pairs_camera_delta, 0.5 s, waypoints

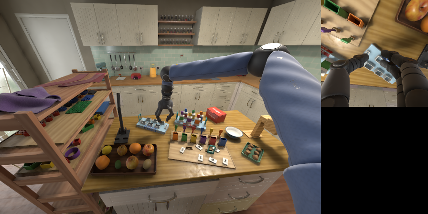R 26 98 828, -7 87 48, -96 7 -27, 31, tips 0 -27 177, 15 26 178, -15 26 178. Base. Head -5 30. Camera 641, 0 -87 -50

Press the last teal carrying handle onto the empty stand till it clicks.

position x=+147 y=+46 z=-82 rotation rx=+0.5 ry=-27.4 rz=-18.8 grip=-1 thumb thumb_x=+0 thumb_y=-1 thumb_z=+0 index index_x=+0 index_y=+0 index_z=+0 middle middle_x=+0 middle_y=+0 middle_z=+0 | base forward=+0 left=+0 turn_left=+0.0 | head pan=+0.1 tilt=+0.0
